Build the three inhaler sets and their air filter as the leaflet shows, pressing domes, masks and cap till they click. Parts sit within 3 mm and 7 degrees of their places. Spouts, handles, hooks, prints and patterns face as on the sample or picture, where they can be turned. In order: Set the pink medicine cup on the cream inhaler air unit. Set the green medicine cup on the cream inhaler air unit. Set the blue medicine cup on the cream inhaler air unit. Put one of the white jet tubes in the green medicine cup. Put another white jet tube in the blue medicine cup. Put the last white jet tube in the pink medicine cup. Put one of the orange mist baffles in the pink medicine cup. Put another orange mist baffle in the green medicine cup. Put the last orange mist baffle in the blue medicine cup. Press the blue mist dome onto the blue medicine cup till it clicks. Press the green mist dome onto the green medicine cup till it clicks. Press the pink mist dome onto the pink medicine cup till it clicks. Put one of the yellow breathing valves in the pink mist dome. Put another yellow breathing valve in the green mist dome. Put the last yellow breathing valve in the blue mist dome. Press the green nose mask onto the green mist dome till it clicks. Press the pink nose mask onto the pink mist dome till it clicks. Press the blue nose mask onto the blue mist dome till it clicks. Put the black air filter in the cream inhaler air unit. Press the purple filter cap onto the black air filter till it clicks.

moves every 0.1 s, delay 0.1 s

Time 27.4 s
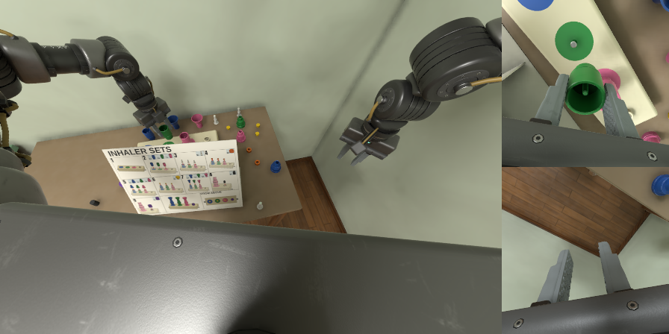C562 R573609314500600500418500557031e624510298 L408638363500600500557500582038e380540319

L481519496
L489511498
L496504499
hold
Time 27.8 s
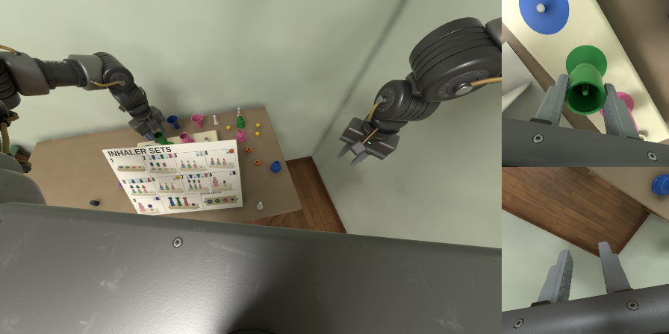C562 R573609314500600500418500557031e624510298 L401645362500600500557500582038e376544316

hold
hold
L501505500
L501511500
L500515500
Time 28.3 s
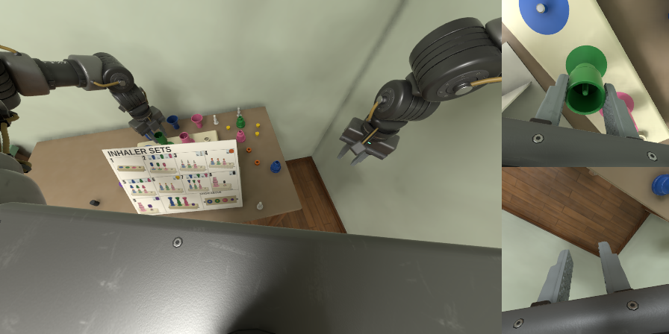C562 R573609314500600500418500557031e623510298 L402646362500600500557500582038e376545316

L500515500
L500512499
L500509499
L500505499500500500500
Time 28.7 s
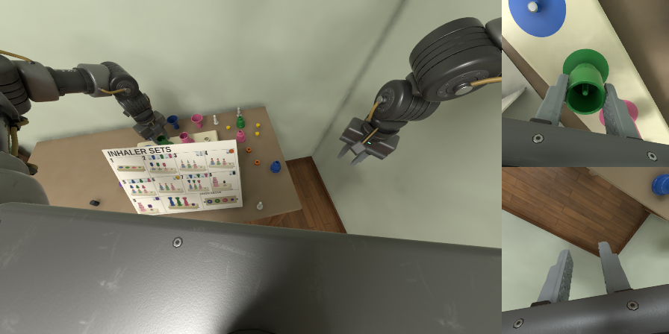C562 R573609314500600500418500557031e623510297 L402652362500600500557500582038e377548317

hold
hold
L500500499500500500517
hold
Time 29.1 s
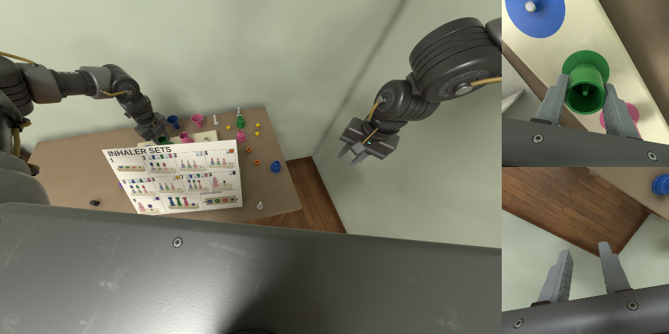C562 R573609314500600500418500557031e623510298 L402653362500600500557500582038e377549317

hold
L500500500
hold
hold
L500489500
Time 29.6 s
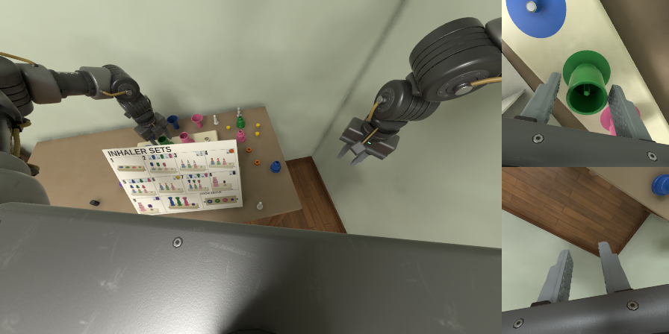C562 R573609314500600500418500557031e623510298 L402653362500600500557500582055e377549317

L498478501
L491473507501502501500
L481477513502505503500
L470493522503507505500
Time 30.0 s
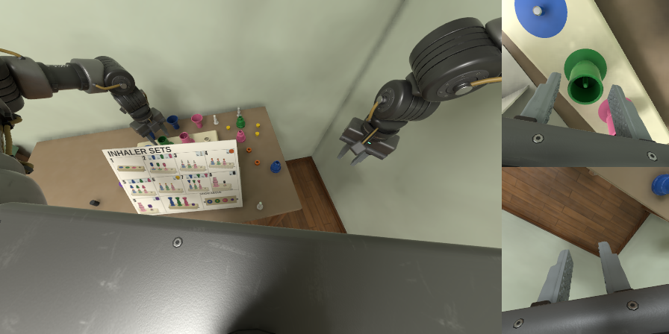C562 R573609314500600500418500557031e623510298 L400646363499600501558500581055e376545316

L463509527504508506500
L459518530505509506500
L458520530505510506500
L462518528505509505500
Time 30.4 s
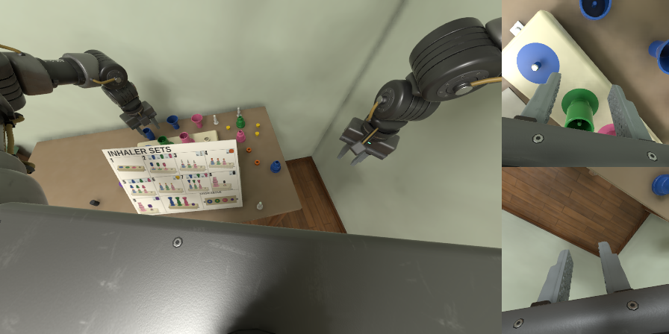C562 R573609314500600500418500557031e623510298 L386647372493600506567500575055e377546317

L467515525505508505505e508521505
L474512520505507504500e506517504
L480509515504505503500e505513503
L488505509
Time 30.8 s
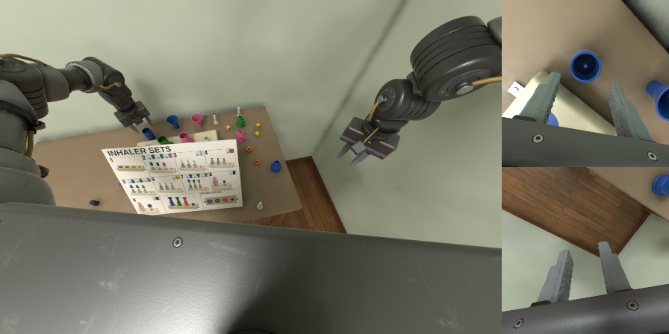C562 R573609314500600500418500557031e623510298 L372654383487598514575500566060e382555320

hold
hold
hold
hold
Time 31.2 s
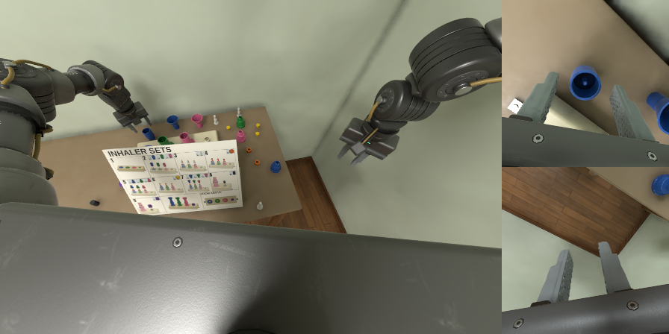C562 R573610314500600500418500557031e623510298 L370655385487598516576500565060e382556320

hold
L501512499
L502523499
L502526499
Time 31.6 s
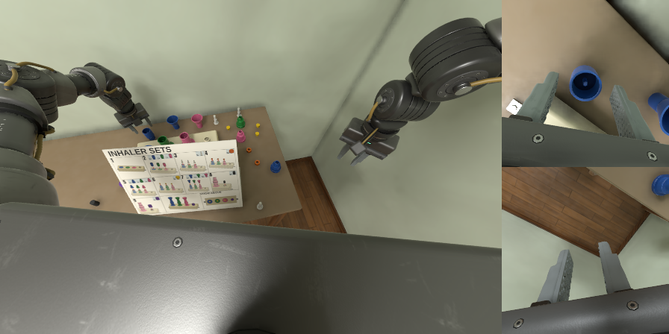C562 R573609314500600500418500557031e623510298 L370658385486598515576500565060e382557320

L500520500
L500512500
hold
hold
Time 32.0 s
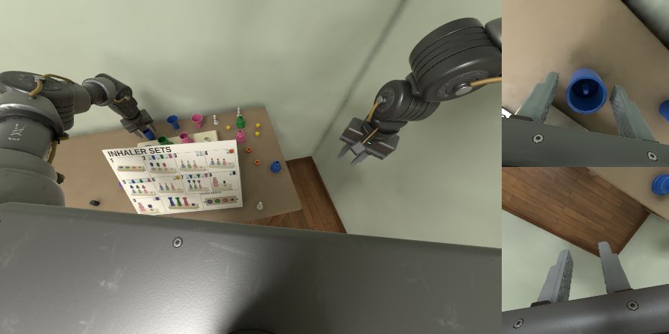C562 R573609314500600500418500557031e623510298 L370665385486598516576500565060e386564321

L500499500500500500475
hold
hold
hold
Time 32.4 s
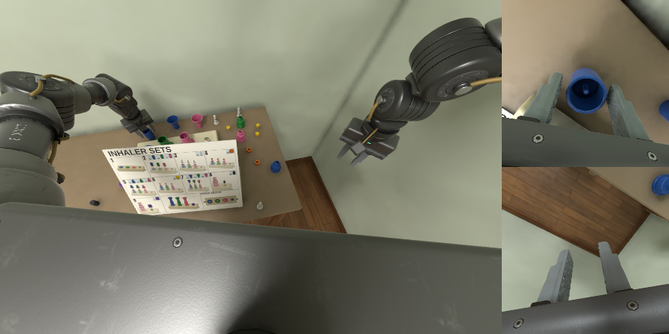C562 R573609314500600500418500557031e623510298 L370665385486598516576500565045e386564321

hold
hold
L500500499500500500494
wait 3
R491506497 L501488498
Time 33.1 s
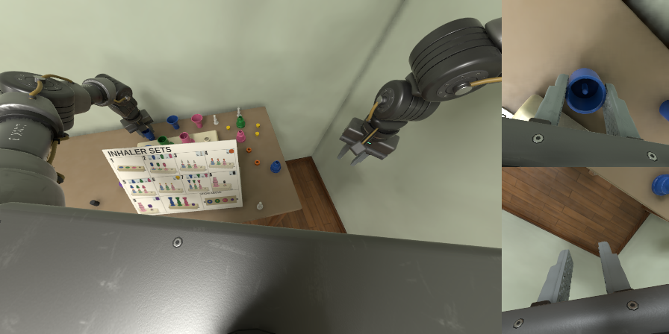C562 R573609314500600500418500557031e623510298 L370665385486598516576500565039e386563321

R482513495 L502476494
R474520492 L503465487
R469523491 L505463479
R464526489500500500500 L509465468
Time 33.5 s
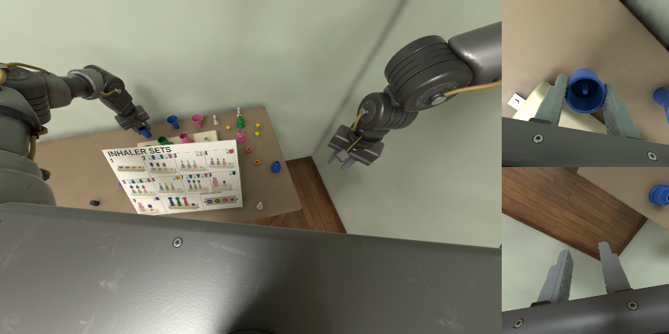C562 R565616312500600500418500557031e618513304 L371655381486598516576500565039e379556318

R461529488 L512470459
R459530488e450523531 L512477456e467487467
R459530488e449524528 L511486459e474494471
R460530488e450527524 L509498467
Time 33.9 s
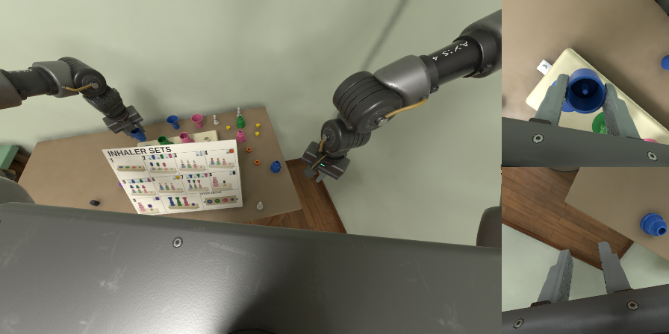C562 R549627307500600500418500557031e600521317 L376643365486598516576500565039e366546306

R460531488e450530520 L507506476
R460531489 L505507487
R460530489
R460530488
